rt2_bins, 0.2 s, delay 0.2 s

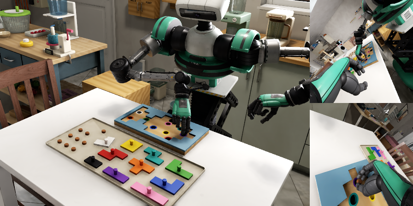R 391 91 42, 0 0 -100, 85 53 0, 11, tips 15 32 124, 24 57 125, 7 60 125, -10 40 63, -21 39 57. L 322 365 164, 6 -28 -96, -18 94 -28, 26, tips 15 -26 124, 23 -67 125, 6 -67 125, -10 -40 67, -21 -39 60. Base. Camera 1394 571 737, -75 -47 -46, -55 84 3

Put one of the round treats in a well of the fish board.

0 128 128 127 128 128 128 205 128 124 128 128 134 128 128 133 128 128 128 129 128 128 129 128 128 128 128 128 128 186 128 128 128 128 128 128 128 128 128 128 128 128 128 128 128 128 128 128
